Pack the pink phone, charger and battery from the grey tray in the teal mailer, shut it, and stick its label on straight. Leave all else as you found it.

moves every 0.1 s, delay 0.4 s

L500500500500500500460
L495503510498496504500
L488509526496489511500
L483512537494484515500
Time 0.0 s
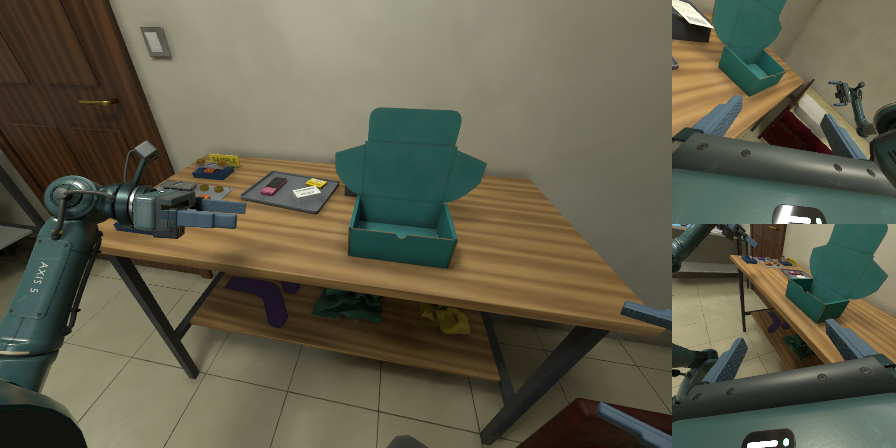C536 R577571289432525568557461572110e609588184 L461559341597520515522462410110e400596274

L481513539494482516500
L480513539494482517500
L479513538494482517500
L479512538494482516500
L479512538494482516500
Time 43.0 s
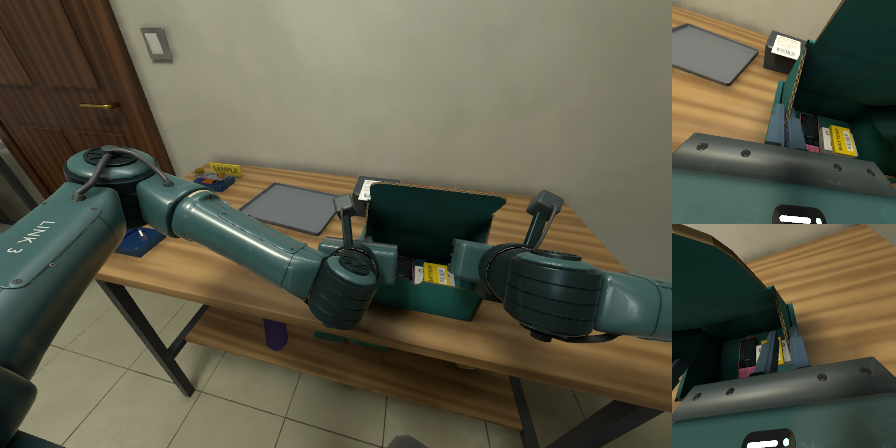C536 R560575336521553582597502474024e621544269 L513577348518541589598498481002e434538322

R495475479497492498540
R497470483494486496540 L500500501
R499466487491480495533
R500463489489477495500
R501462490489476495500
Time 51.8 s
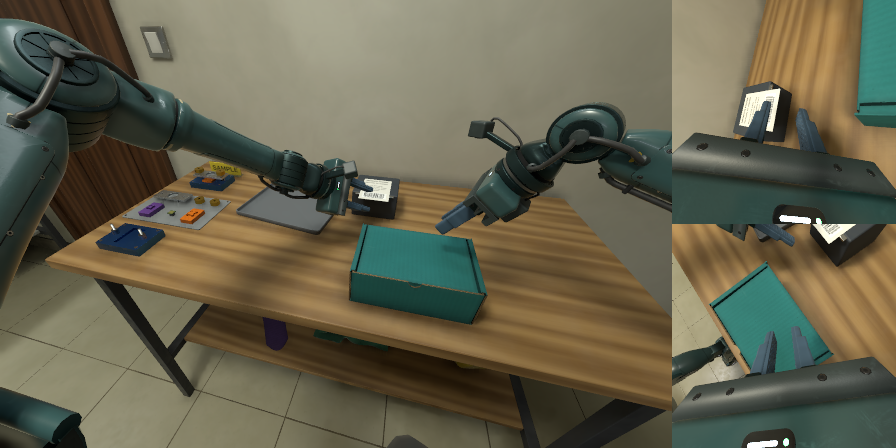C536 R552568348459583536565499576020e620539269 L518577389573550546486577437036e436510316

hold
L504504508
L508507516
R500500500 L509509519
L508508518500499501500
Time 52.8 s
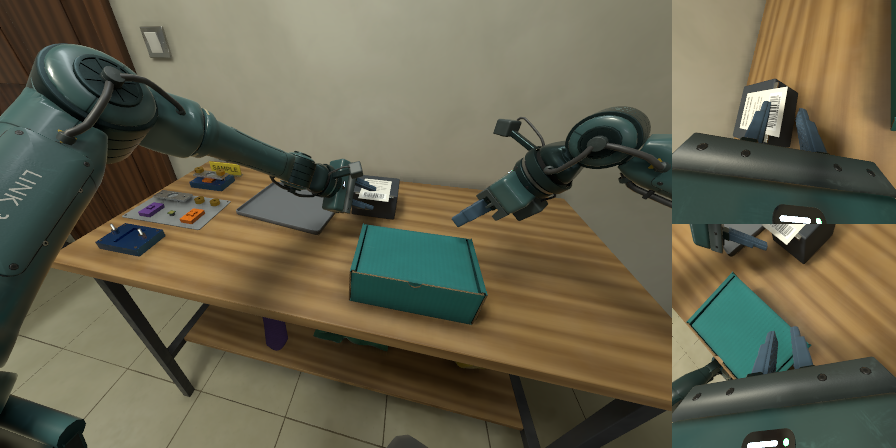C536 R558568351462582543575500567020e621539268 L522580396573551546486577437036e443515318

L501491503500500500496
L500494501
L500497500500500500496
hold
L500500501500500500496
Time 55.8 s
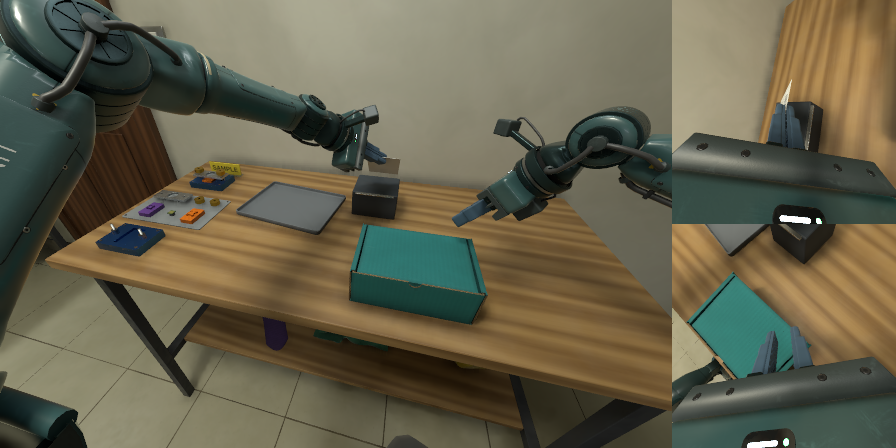C536 R558569351462582543575500567020e621539268 L527555396573551546487576437000e446503313

L511499444e482497495
L511499444e480506501
L510499448e484510505
L506499468500500500500e492506503
L503499489e498501501
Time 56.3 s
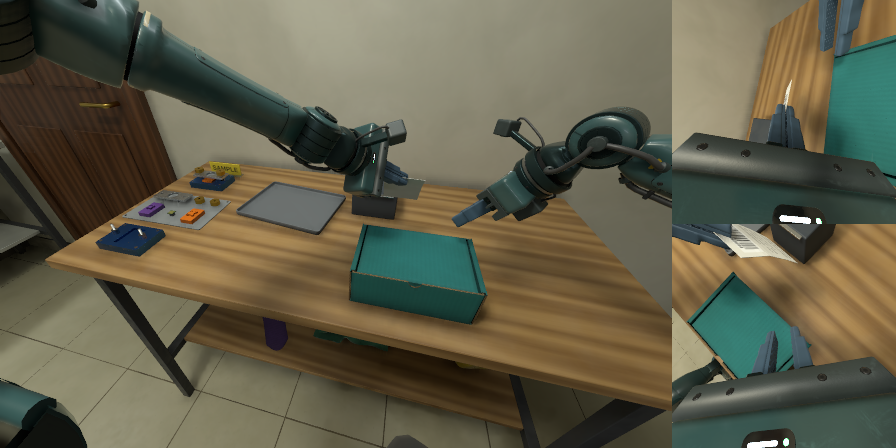C536 R558569351462582543575500567020e621539268 L534554363573550546487577437000e436492304

hold
hold
hold
L500500500
hold
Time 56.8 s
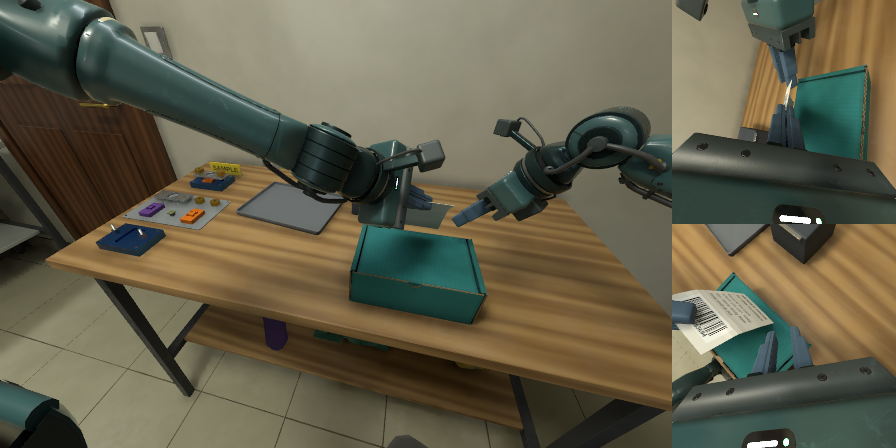C536 R558569351462582543575500567020e621539268 L537554346573551546487576437000e432494305

R498500500 L501505499
R494502500 L502514499500501500500
R490503500 L501520495
R489503500500499500500 L499520489e491529516
R490503499 L497519484e491527514
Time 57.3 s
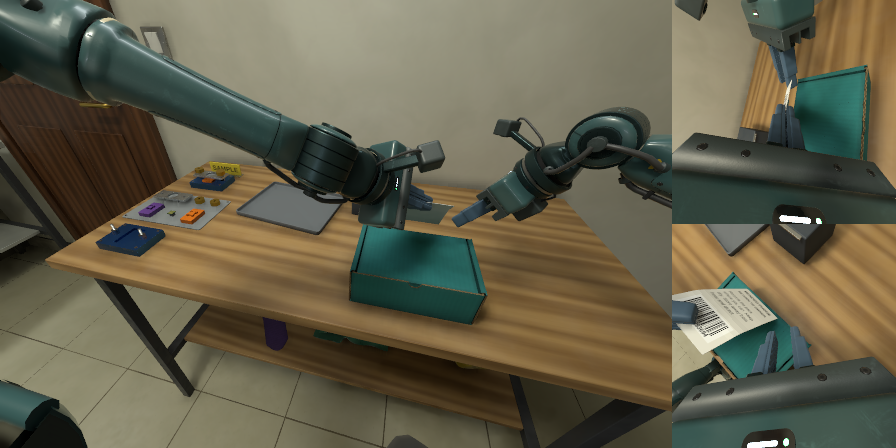C536 R558569351462582543575500567020e621539268 L538554346573551546487576437000e432495306

R490503499 L496518485500500499500e494521510
R489503500 L498518486e496522510
R488504500500499500500 L498520489e495528511
R485505502 L498520492e496528510
R482507503 L499517495e498520507
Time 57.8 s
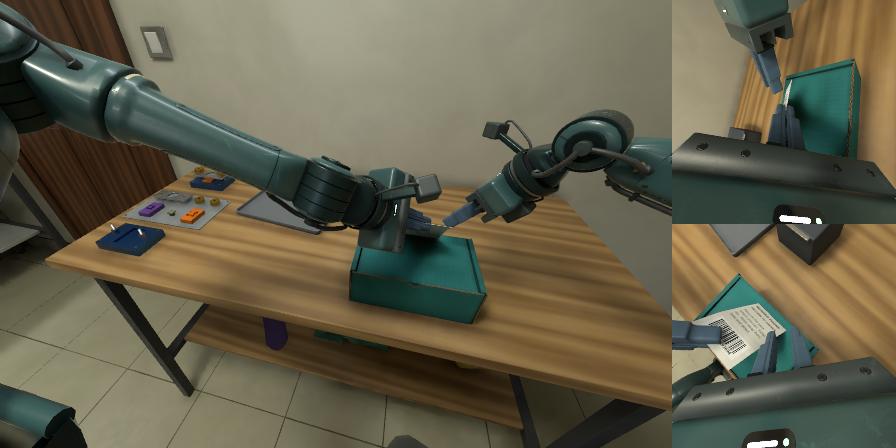C536 R554570351461582542574500567020e620540269 L537564342573551546486576437000e429506312

R479509504 L500512497e501512504
R477510505 L500509498e500509503
R481512505 L500506499e500506502
R489516503 Le500502501
R496516501
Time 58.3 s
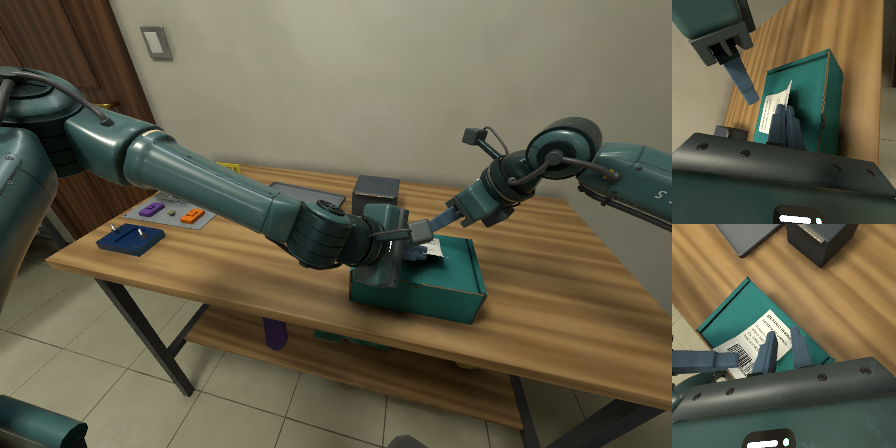C536 R545573352461582542573500568020e616540275 L536575337573551546486576437000e427519317

R499512500 L500500500
R499508499
R500504499
hold
hold
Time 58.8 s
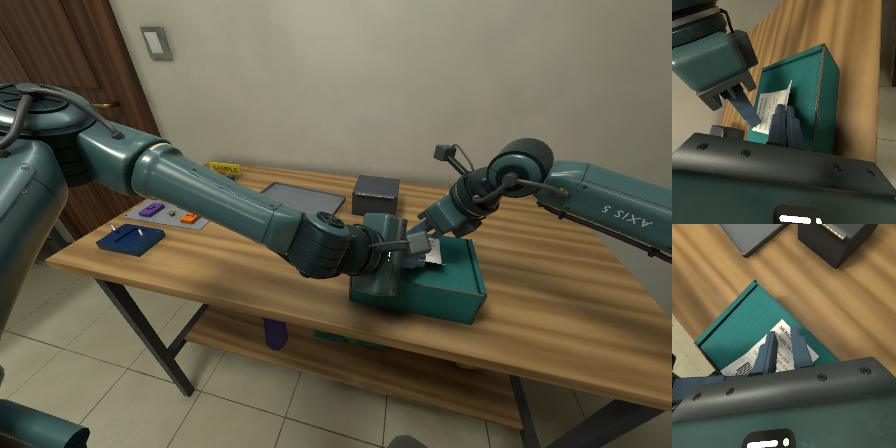C536 R538580354461582542574500568020e613543278 L536577336573551546486576437000e427521318

R500504500 L500500500500500500510
R500505500
hold
L499499500e497504500
L493494497e488505498
L484488493e481498493
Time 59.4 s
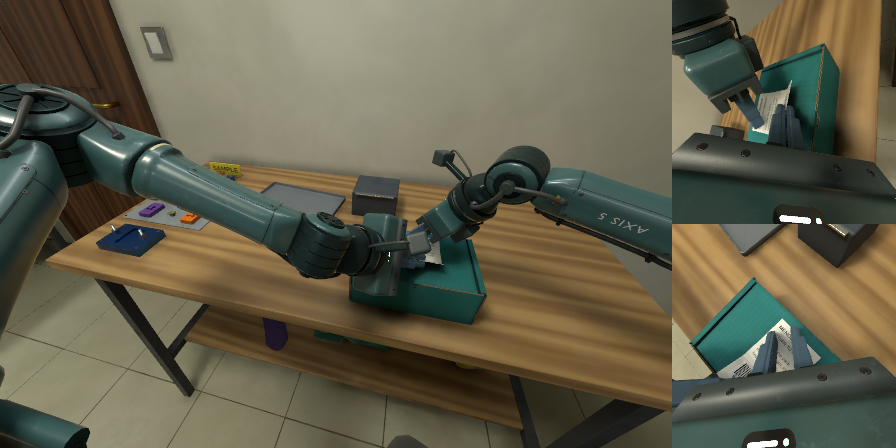C536 R538581354461582543574499568020e613544278 L536577337573551546486576437006e427521318

L476482495e473489487
R500504500 L471479500e467483481
R500499500 L464476507e461480474
R500493498499502500514 L459475513500500500540e457479467
R498490489499511500500 L455476518501499500540e458486464
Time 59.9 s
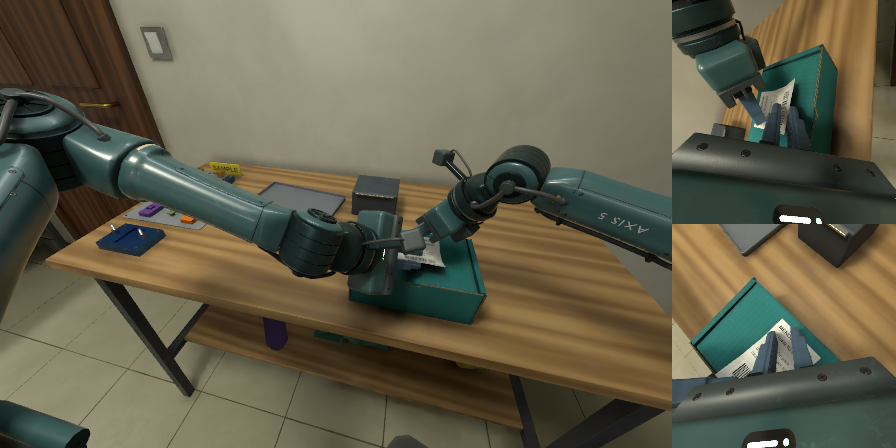C536 R538581354461581543574499568020e613544278 L532573334573551546486576437010e420520315

R497492480500521500500 L455478520501499501540e458497465
R496498479500523500500 L455481523500500501540e461510468
R497503483500520500500 L455483525500500500540e464522472
R498509491500512500500 L454485526500500500538e467527474
R499512497 L456487524
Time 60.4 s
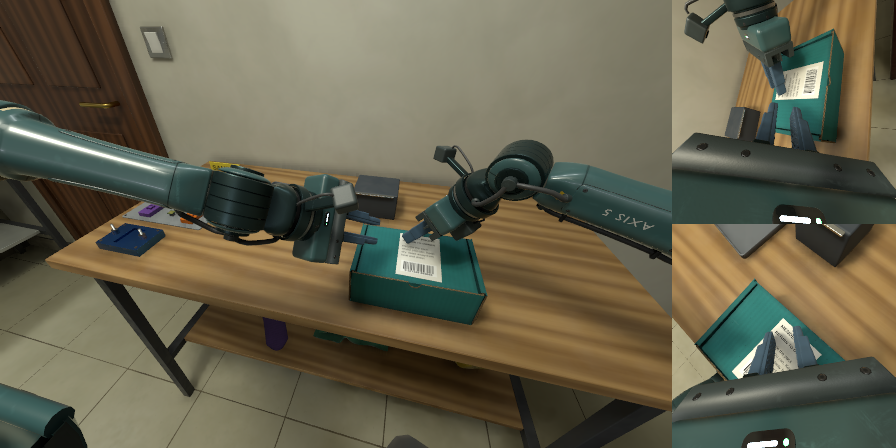C536 R537578350466582546581500559034e614540277 L510560339573551546487577437028e397513297

R500511500 L473492514
R501505500 L491497505
R501505500
R501504500
R500498500
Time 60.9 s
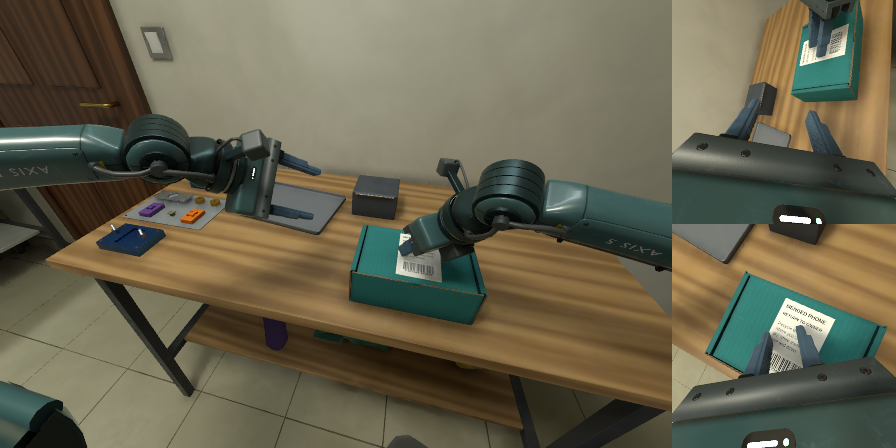C536 R537581345478582554592499539034e613541277 L486552351573551546487576437073e383524285

R500492498498501500500e500492500
R498489490499506501500e501489499
R496492480500511501500
R496498478500512500500
R497503483500509500500
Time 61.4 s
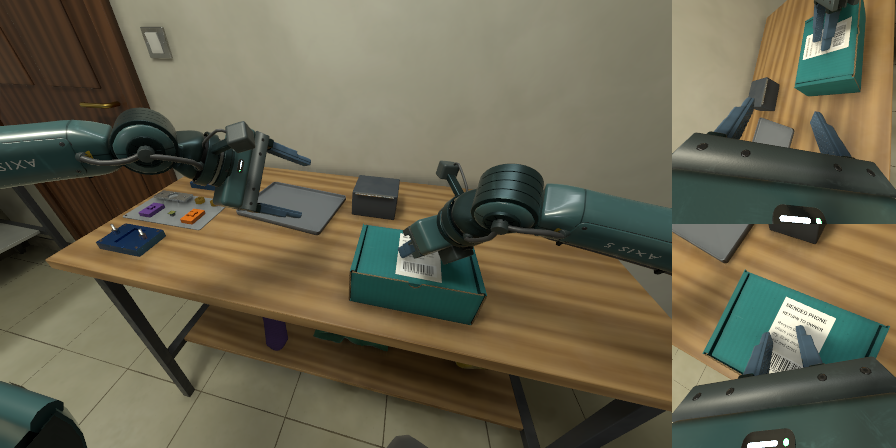C536 R536581344478582553592499539034e613539277 L486552351573551545486576437080e383524285

R498510490500505500500
R499514496
R499511500
R500505501
R500505500499500500500
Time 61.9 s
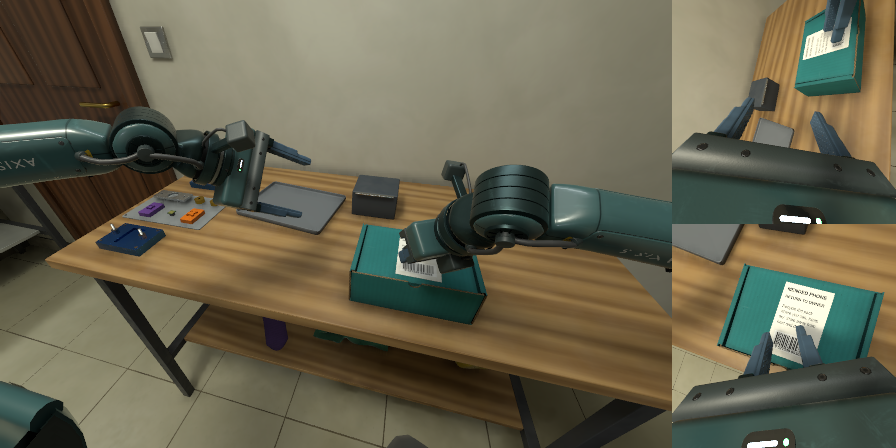C536 R535579336487582556597500523034e613538278 L486551351573551545486576437080e383524285

hold
hold
hold
hold
L500501501
L500501502
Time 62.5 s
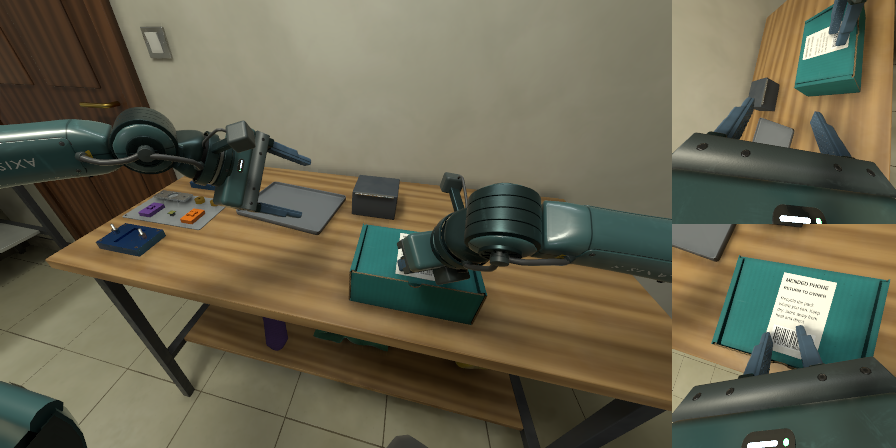C536 R535581335488581557598499522034e612539278 L486551351573551545486576437080e383524285

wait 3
R501492500499499500500
R505480499499497500540
R518474496500493500540
R531477492499488500540
R539480490500484500535
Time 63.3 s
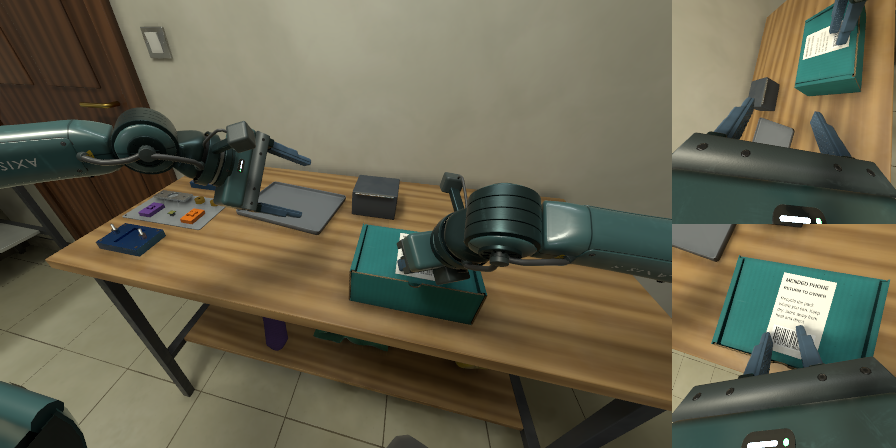C536 R535581335488581557598499522034e612539278 L486552352573551545486576437080e383524285

R542482489500483500500
R543483488500483500500
R544482488500482500500
R544482488500482500500
R541484489500483499500e511498468
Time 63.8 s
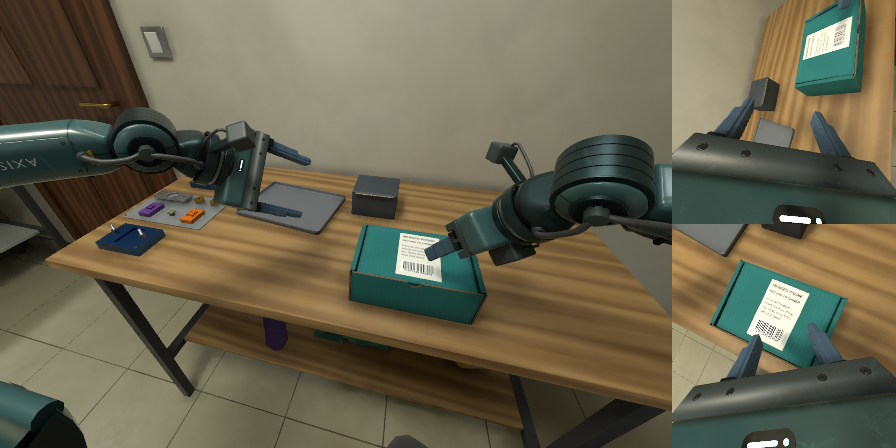C536 R551568331475582552590500543072e626536261 L486552352573551545486576437080e383524285

R525490493500489499500e505497483
R509497498
R501501500500499500500
hold
R499500500
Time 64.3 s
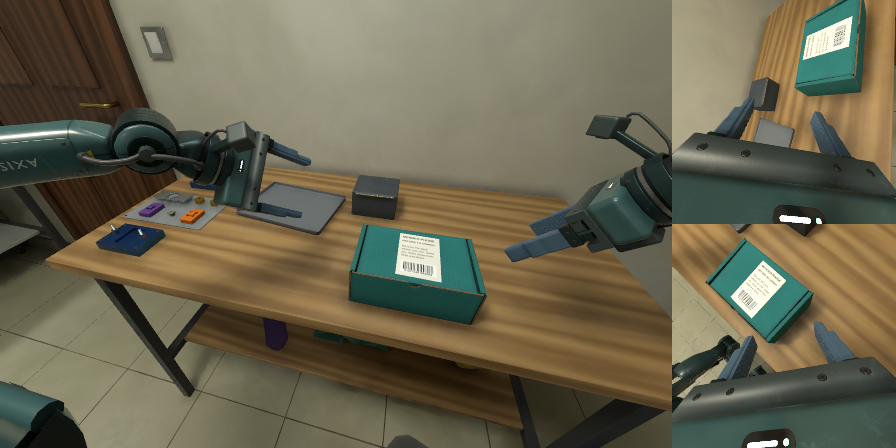C536 R571561326462582543575500566080e633537244 L486552352573551545486576437080e383524285

hold
hold
hold
hold
hold
